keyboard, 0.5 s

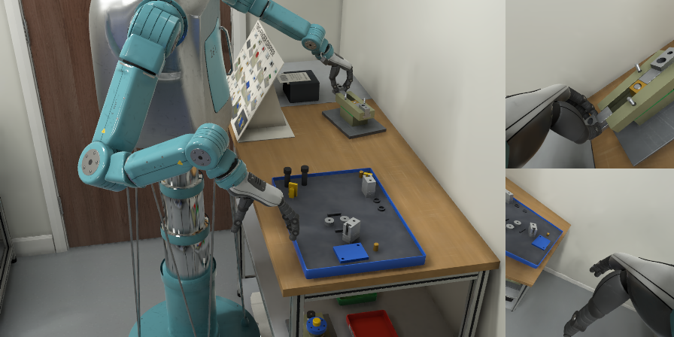R 15 795 1069, 0 100 0, 99 0 -12, 96, tips 15 -12 123, 21 106 124, 4 106 125. L 295 950 2097, 0 100 0, -92 0 -39, 14, tips 16 -33 124, 24 -61 125, 6 -62 126. Base. Camera 1888, 0 52 85, 100 1 0

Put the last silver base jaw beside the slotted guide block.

L> f1 s1 x13 thumb 0 7 2 index 0 -3 1 middle 0 -3 2
